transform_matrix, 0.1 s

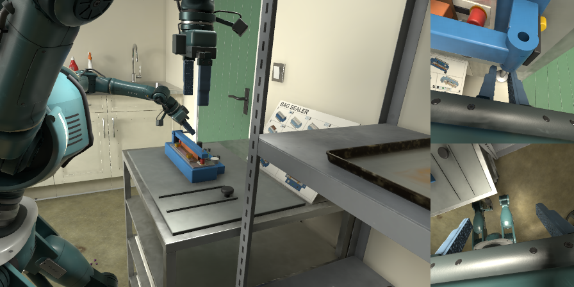R 379 -173 383, 0 0 -100, 0 -100 0, 110. L 533 461 115, 63 8 -77, -14 99 -1, 20. Base. Camera 224 -765 481, 31 90 -31, 95 -31 5
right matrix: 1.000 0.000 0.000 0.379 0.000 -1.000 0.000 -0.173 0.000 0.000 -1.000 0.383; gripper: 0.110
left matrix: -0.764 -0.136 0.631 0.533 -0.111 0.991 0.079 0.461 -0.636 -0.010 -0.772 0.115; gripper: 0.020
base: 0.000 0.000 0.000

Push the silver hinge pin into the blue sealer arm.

left matrix: -0.764 -0.136 0.631 0.531 -0.111 0.991 0.078 0.461 -0.635 -0.010 -0.772 0.115; gripper: 0.000
